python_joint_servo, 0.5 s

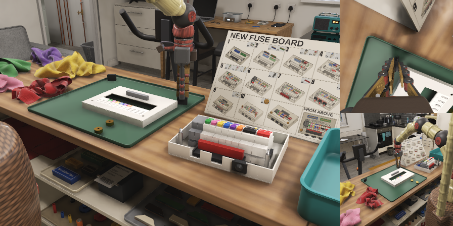R joints -2 42 22 61 0 56 50, 768 24 46, -1 0 -100, -74 -67 1, 11. Torso joints 248. Base. Camera 24 -811 480, 58 70 -42, 77 -63 0
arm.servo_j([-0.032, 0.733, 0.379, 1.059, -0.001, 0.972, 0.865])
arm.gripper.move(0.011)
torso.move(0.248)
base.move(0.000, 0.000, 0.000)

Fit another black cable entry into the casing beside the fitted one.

arm.servo_j([0.056, 0.578, 0.375, 1.158, 0.025, 1.042, 0.343])
arm.gripper.move(0.000)
